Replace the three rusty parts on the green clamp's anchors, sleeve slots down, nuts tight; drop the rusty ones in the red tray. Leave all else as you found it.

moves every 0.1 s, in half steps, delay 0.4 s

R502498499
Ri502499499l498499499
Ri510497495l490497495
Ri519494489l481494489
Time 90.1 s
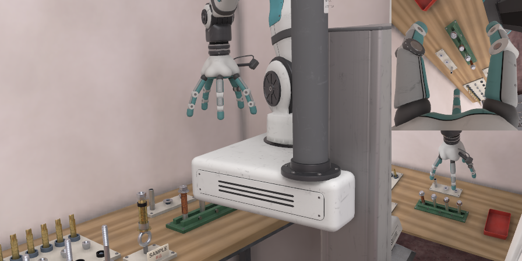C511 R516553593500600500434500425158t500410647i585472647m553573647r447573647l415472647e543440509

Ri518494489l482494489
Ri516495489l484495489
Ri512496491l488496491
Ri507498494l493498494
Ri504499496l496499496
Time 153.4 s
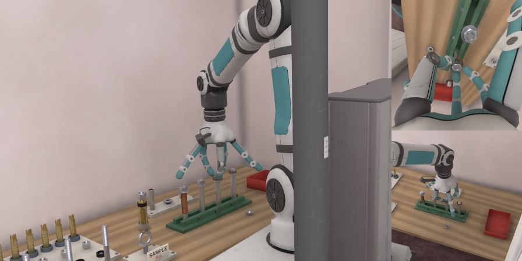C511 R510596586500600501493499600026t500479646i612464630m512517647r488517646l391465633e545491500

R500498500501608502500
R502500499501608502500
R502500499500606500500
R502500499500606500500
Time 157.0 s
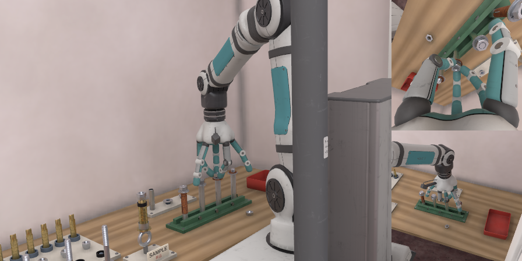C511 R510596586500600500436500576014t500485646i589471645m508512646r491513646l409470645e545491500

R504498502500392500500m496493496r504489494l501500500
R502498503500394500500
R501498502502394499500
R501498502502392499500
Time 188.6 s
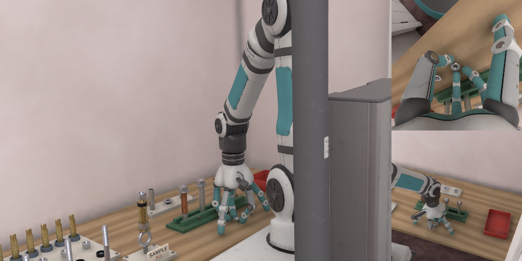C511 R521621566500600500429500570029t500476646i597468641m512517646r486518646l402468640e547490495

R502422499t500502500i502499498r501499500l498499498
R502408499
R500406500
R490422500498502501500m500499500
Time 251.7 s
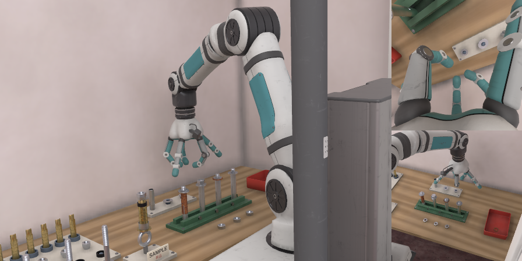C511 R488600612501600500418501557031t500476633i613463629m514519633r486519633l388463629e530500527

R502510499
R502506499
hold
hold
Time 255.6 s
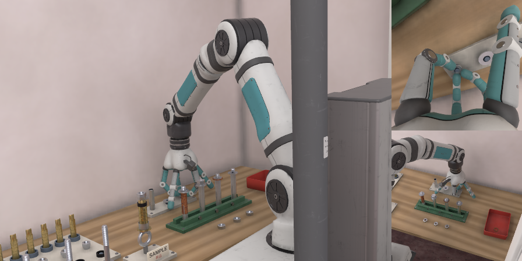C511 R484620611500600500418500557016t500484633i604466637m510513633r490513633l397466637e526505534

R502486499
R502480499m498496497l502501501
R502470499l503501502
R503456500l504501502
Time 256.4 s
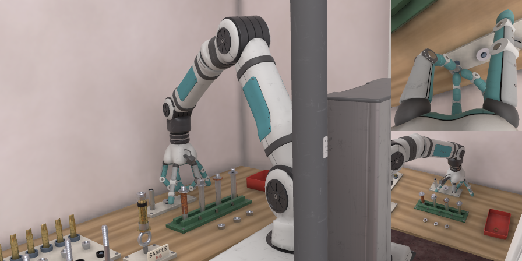C511 R484616611500600500418500557016t500484633i600468640m510513633r490513633l406470643e526504532

R572438472500510500500
R586462469499512498500
R592482467499514498500
R592496467500514500500
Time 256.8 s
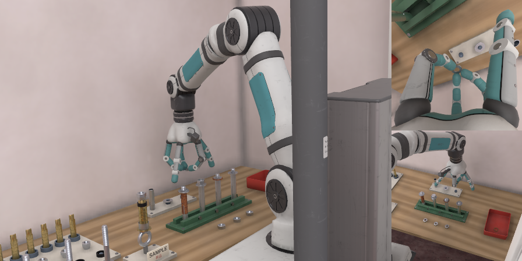C511 R490598609500600500419500559016t500484633i600468640m510513633r490513633l410471645e531499525

R585504470500512500500
R571506475499510498500
R549512482499506498500
R529518489
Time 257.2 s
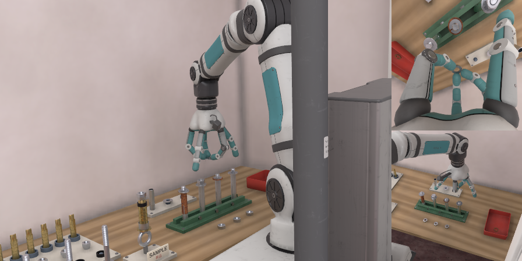C511 R508591603500600500425500566016t500484633i600468640m510513633r490513633l411471645e540494514

R514516495
R504512499502502499500
R502508499
R502504499
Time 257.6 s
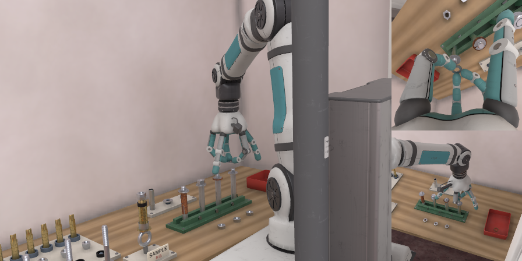C511 R521593598500600500429500570016t500484633i600468640m510513633r490513633l411471645e544492507

hold
hold
hold
R500500500
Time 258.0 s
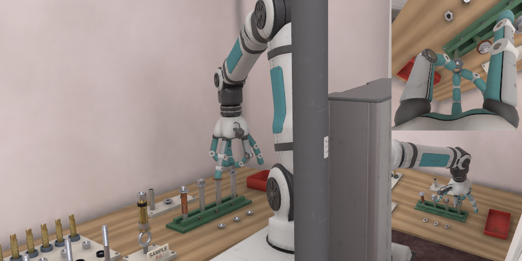C511 R522596598500600500430500571016t500484633i600468640m510513633r490513633l411471645e545492507

R500504500
R499506498
R500504497
R502504499
R503504500
R500506500
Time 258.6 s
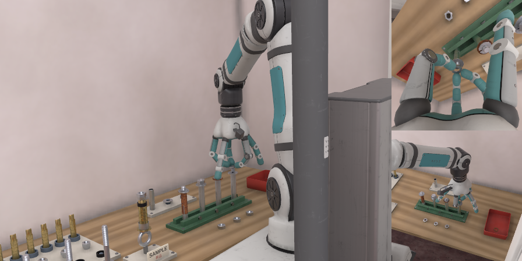C511 R522596598500600500430500571016t500484633i600468640m510513633r490513633l411471645e544492508

R500508500
R502510499
R502508499
R502506499t500502499m499498499r502498499
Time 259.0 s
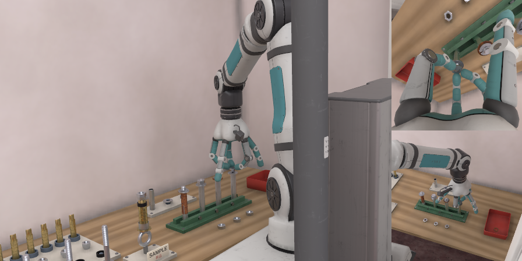C511 R522598598500600500430500571016t500484633i600468640m510513633r490513633l411471645e544492508

Rt500499500m500499500r500499500
Rm500501500r500501500
Rt500499500m501501500r499501500
Rt500499500m501502500r499502500
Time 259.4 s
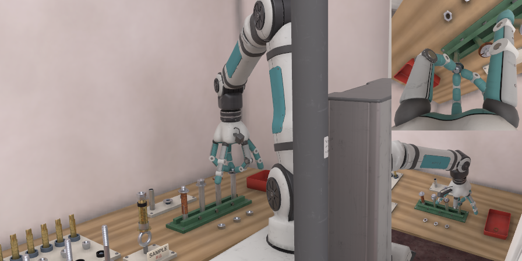C511 R522600598500600500430500571016t500484633i600468640m510513633r490513633l411471645e544492509

Rt500496500i506498496m503504500r497504500l489497494
Rt500493500i506498495m504506500r496506500l487496492
Rl487496492
Rt500497500i510497492m502503500l488496492
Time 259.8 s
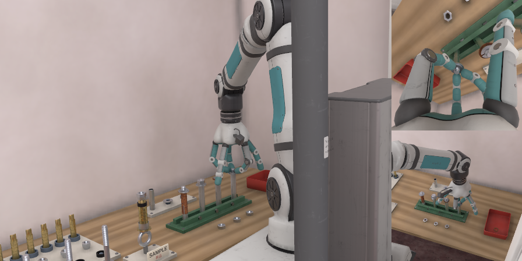C511 R522600598500600500430500571017t500483633i600468640m510513633r490513633l411471645e544492509

Rl491497494
Rl492497494
Ri506498494l495498496
hold
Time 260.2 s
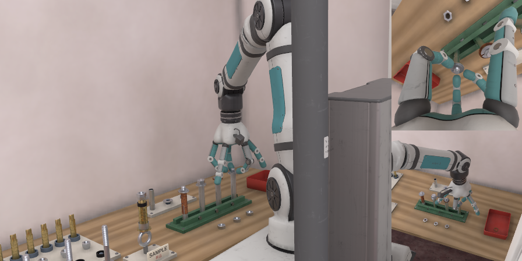C511 R522600598500600500430500571029t500477633i602467638m514518633r487518633l400467638e544492509

hold
R500486500
R499472498
R492460489
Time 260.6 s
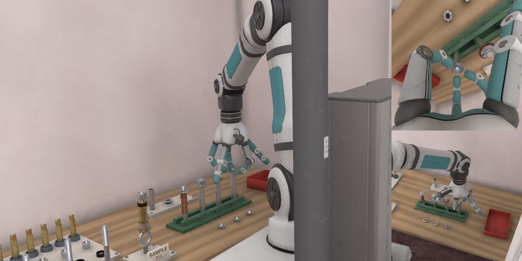C511 R522600598500600500430500571032t500476633i610465632m514519633r486519633l389464631e544492509

R481456477i504498496
R463468460
R453488450
R457506455
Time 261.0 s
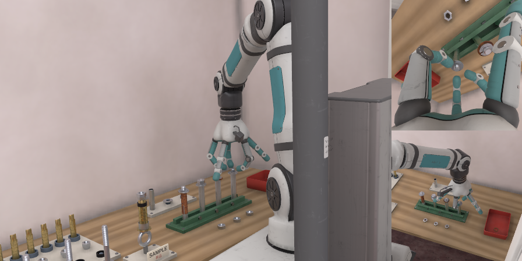C511 R522597598500600500430500571032t500476633i609465633m514519633r486519633l388463630e544492508

R470514470i504499497
R487518485
R496514495i502500498
R500510500
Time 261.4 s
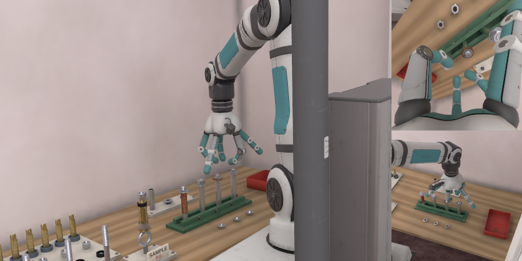C511 R515591590500600501430500571032t500476633i610464632m514519633r486519633l388463629e545491501

hold
R502502499
hold
hold
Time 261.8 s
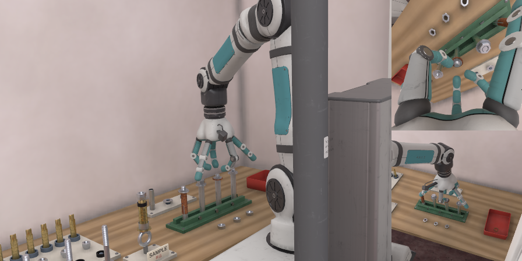C511 R511594586500600500430500571032t500476633i613463629m514519633r486519633l388463629e545490499

hold
R503508500t500501499m499499499r501499499
R503518500t500503498i497501503m498498498r502497498l502501502
R502520499t500501500i499500500m499500500r501499500l499500500
R500516500t500502499i498500502m499499499r501498499l502501501
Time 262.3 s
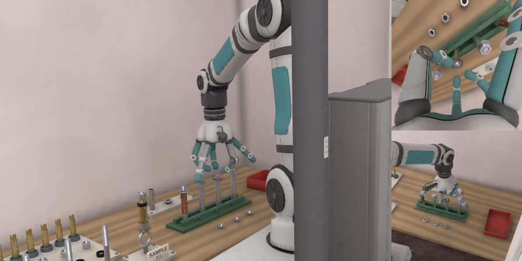C511 R510595586500600500430500571032t500476633i613464629m514519633r486519633l388463629e545491500

R500510500t500503499i494502505m498497499r502497499l505501504
Rt500500501i502499499m500499501r500500501l499500499
R502500499r499501501l498499498
Rt500500501m500500501r500500501l494498494
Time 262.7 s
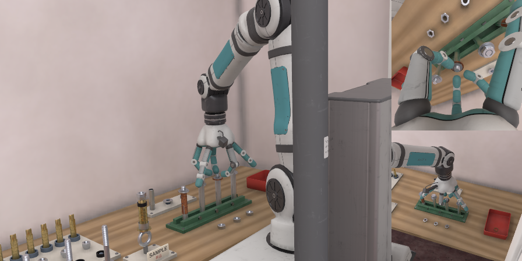C511 R511599586500600500430500571028t500478632i611464630m513518632r487518632l388463630e544491501

Rt500504500m498497500r503496500
Rt500505500m497496500
Rt500505500m497496500r503496500
Rt500504500m497496500r503496500
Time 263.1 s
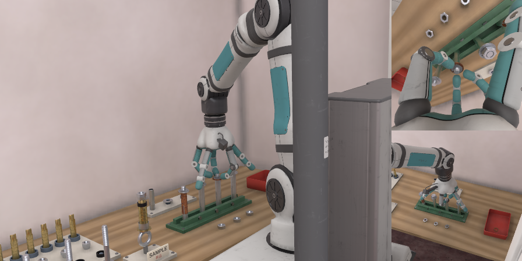C511 R510600586500600500430500571027t500478632i612464630m513517633r487517633l392465633e544491502

Rt500501499i500500501m499499499r501499499l496499496
Rt500503497i496502504m498498497r502497497l498499498
Rt500504496i494502505m498497496l502501502
Ri492503507m498497497r503496497l505502504
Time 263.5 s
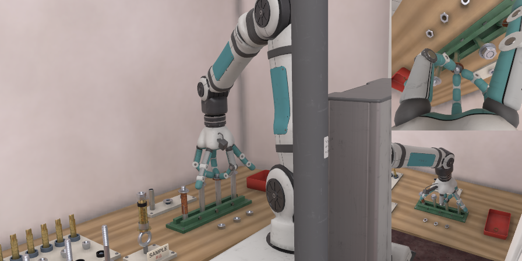C511 R511600586500600500430500571017t500483633i613463629m510514633r490513633l392465633e544491502

R503500500i493502505m498497498l505502504
R503502500i496501503l505502504
Ri498501501l505502504
hold
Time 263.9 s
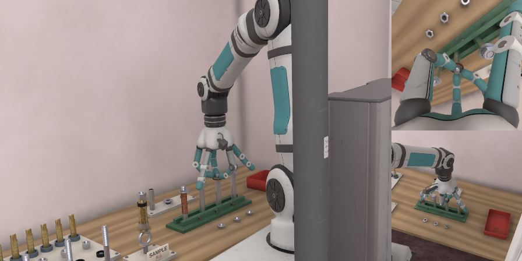C511 R511600586500600500430500571017t500483632i607465634m510514632r490513633l393465635e544491502

Rt500504498i501500499l502500501
hold
R500500500
R500496500
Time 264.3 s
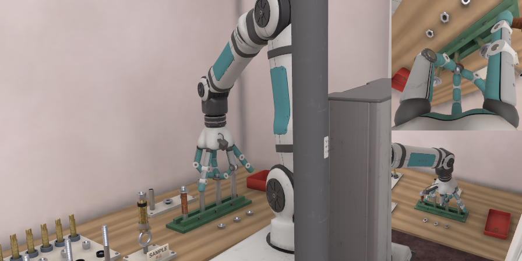C511 R511600586500600500430500571017t500483632i598468641m510514632r491513633l399467639e544491502

R502490499
R502478499
R498470501
R488466511500496500500
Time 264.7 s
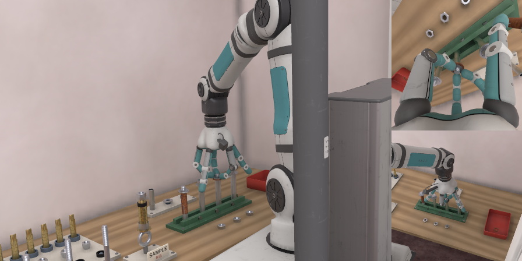C511 R511600586500600500430500571017t500483633i595469643m510514632r491513633l404468642e544491502

R476468525500494500500
R454476546500490500500
R437486563500486500500
R428500570498484501500
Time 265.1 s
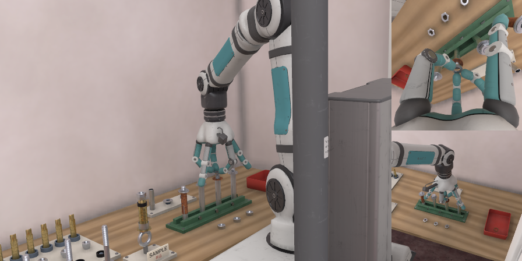C511 R510595587500600500429500571017t500483633i595469643m510514632r491513633l404468642e545491500

R428516570500484500500
R438542561500488500500
R451566548501492502500
R468580531
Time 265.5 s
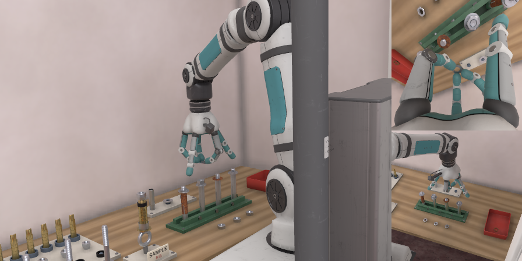C511 R499591597501600500423500564017t500483633i595469643m510514632r491513633l404468642e540492509

R483582517501498502500
R493568508
R498550501
R502530499
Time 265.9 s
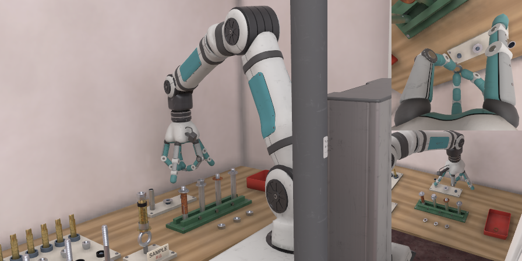C511 R486602610501600499418501558017t500483633i595469643m510514632r491513633l404468642e530499525

R503518498
R502508499
R502504499
hold
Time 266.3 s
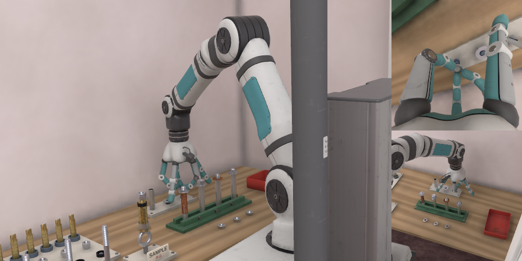C511 R484616611500600499418501557017t500483633i595469643m510514632r491513633l404468643e526504532

hold
hold
R502500499
R503502500t500505496m498498499r503496496
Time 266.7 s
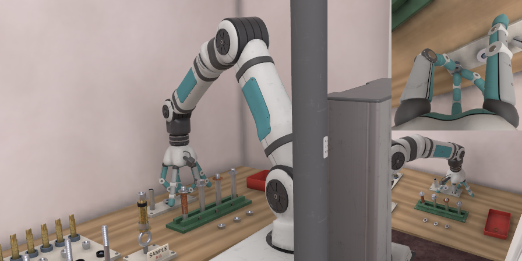C511 R484618611500600500418500557017t500483633i595469643m510514632r491513633l404468643e526505533

R503504500
R500504500
R500504500
R502504499t500503498i505498496m498498499r502496497l495499497
R502504499i507498495l494498496
R502502499i507497495l494498496
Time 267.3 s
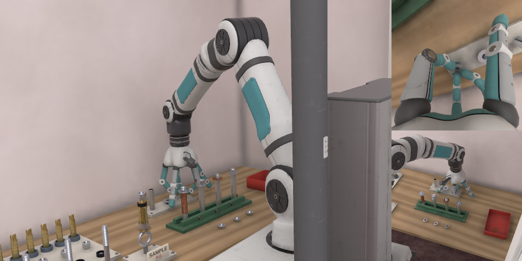C511 R485618612500600500418500557017t500484632i595469643m510514633r491513633l404468643e526505534

R502500499t500501499i504499498m499499499r501498499l499500499
Rt500500499i498501501m500500499r500501501l504501503
Rt500499500i497501502
Rm501501500r499502500
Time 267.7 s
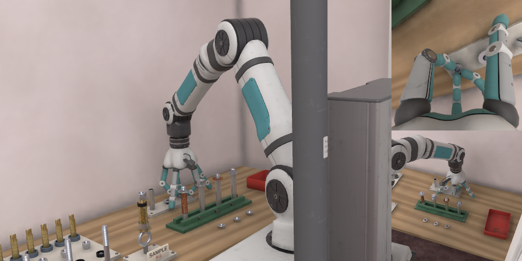C511 R484620611500600500418501557017t500484632i596469643m510514633r491513633l401468641e526505534

Rt500498500
Rt500495500i508497495m503504500r497504499l493498495
Rt500494500i507498495m504505500r496505500l489497491
Ri511496491l491497493
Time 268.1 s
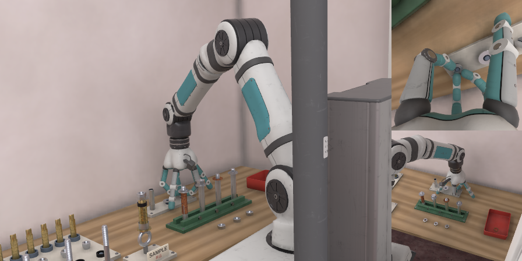C511 R484620611500600500418500557017t500483632i596469642m510514633r491513633l402468641e525505534

Ri507498494l492498493
Ri507498495l493498494
Ri512496490l494498495
Ri511496491
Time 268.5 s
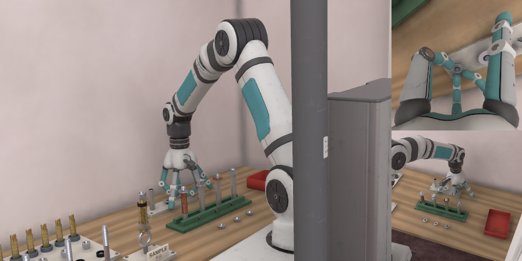C511 R484620611500600500418500557026t500479632i600468640m512517633r488517632l398467639e525505534

Ri507497493
Ri503499497
hold
R502492499t500497501m501502500r498503500
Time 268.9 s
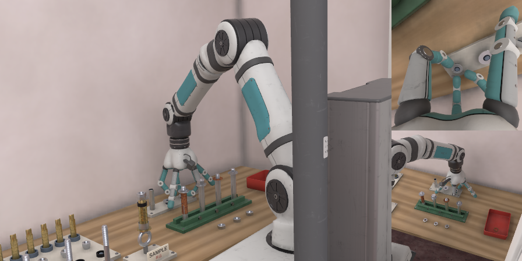C511 R484620611500600500418500557031t500477632i605466636m514520633r486519633l389464631e525505534

R502482499
R503460498t500497500
R505436496
R510416490
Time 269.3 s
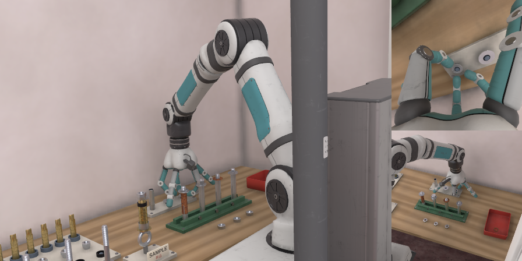C511 R484620611500600500418500557031t500476632i612463629m514520633r486519633l387463629e525505534

R519406481
R534410468500504500500
R549426452500510500500
R562452439500514500500
